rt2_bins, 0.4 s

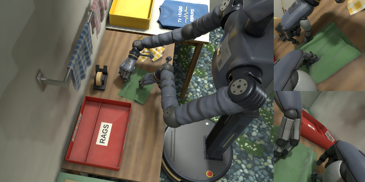R 541 -142 802, 16 44 -88, 30 83 47, 8, tips 15 31 124, 15 64 125, 6 44 74, -10 40 66, -22 39 60. L 388 -119 806, -17 4 -99, -95 25 17, 96, tips 15 12 123, 21 -104 124, 4 -106 125, -12 -107 121, -29 -105 102. Base. Camera 427 765 2099, 3 -54 -84, -99 -10 3

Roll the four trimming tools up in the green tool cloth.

0 128 128 127 128 128 128 216 128 126 128 128 128 128 128 128 128 128 128 128 128 128 128 128 128 128 128 128 128 0 128 128 128 128 132 129 128 128 128 128 128 128 128 128 128 128 128 128
